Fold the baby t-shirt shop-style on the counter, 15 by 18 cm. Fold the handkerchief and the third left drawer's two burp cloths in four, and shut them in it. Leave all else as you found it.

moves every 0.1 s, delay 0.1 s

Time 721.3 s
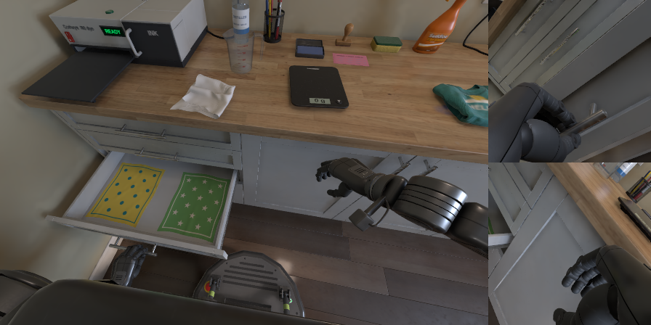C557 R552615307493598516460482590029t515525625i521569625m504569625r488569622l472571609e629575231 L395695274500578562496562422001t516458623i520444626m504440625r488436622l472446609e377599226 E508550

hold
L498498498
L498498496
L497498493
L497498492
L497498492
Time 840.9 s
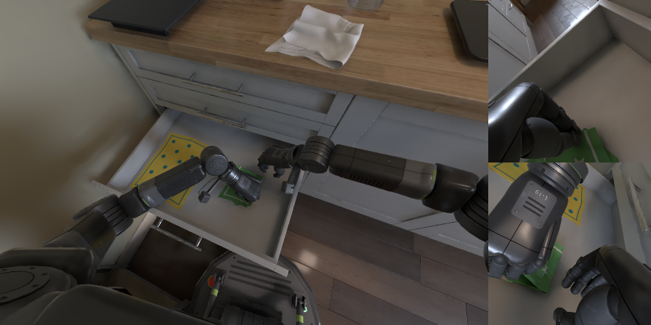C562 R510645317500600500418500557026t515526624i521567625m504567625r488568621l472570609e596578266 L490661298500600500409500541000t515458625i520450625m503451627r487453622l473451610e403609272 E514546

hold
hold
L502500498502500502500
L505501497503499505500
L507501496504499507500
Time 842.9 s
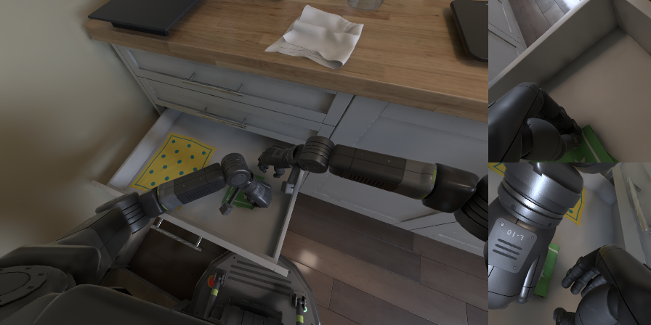C562 R510645317500600500418500557026t515526624i521567625m504567625r488568621l472570609e596578266 L495663295478597510410476536003t515461624i521445626m504443625r487442622l471440610e413612275 E514546

Lt500509500i500492499m500494500l501494499
Lt500503500
Ll500498500
Ll500499500
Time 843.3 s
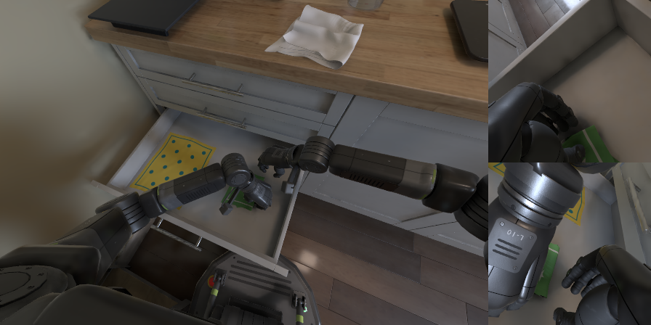C562 R510645317500600500418500557026t515526624i521567625m504567625r488568621l472570609e596578266 L495663295478597510410476536025t515473624i521434625m504433625r487433622l472432609e413612275 E514546

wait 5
L502499498
L506499497
L509498495
L512497494500500499500
L512495494499500497500
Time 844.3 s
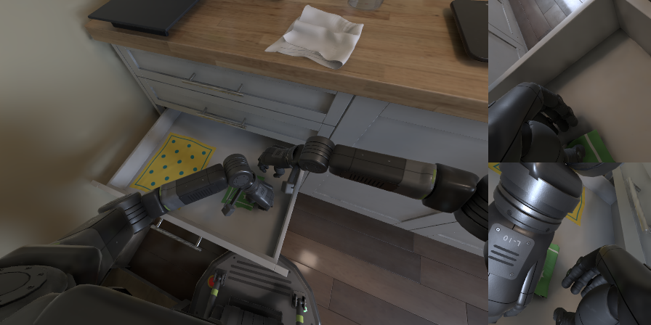C562 R510645317500600500418500557026t515526624i521567625m504567625r488568621l472570609e596578266 L497663294478597510410476536025t515473624i521434625m504433625r487433622l472431609e415612275 E514546

L510492495498500494500
L506489497497500492500
L501486499497499492500
L498483499497498492500
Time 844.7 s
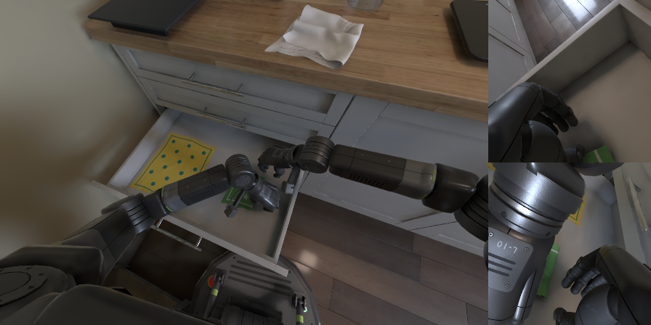C562 R510645317500600500418500557026t515526624i521567625m504567625r488568621l472570609e596578266 L501660292486599507408485536025t515473624i521434625m504433625r487433622l472431609e414613274 E514546

L494480499497498492500
L492479499497498493500
L491480500497498494500
L493483500498498496500
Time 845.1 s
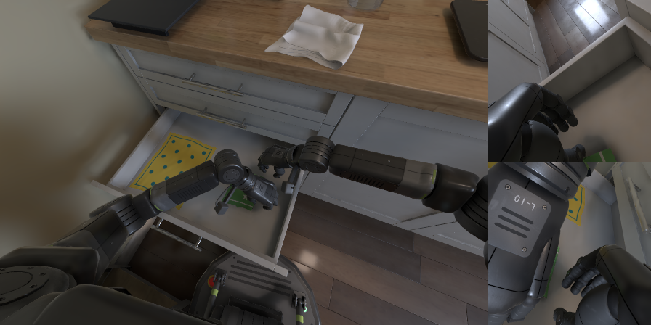C562 R510645317500600500418500557026t515526624i521567625m504567625r488568621l472570609e596578266 L499652292496600502406496534025t515473624i521434625m504433625r487433622l472431609e408611273 E514546

L494487500499499497500
L496491500
hold
hold
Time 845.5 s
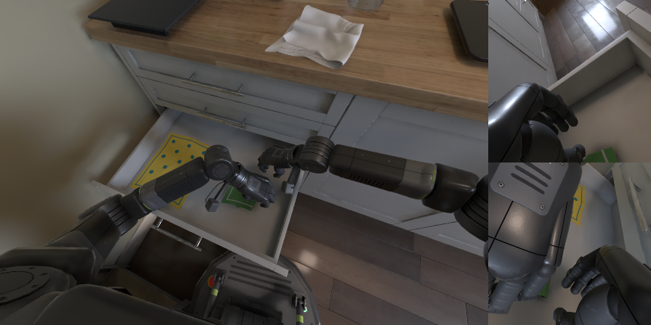C562 R510645317500600500418500557026t515526624i521567625m504567625r488568621l472570609e596578266 L497648292500600501406500533025t515473624i521434625m504433625r487433622l472431609e405609272 E514546

hold
L494497501499499500500
L487493504
L478490507500498500500
L472488509500498500500
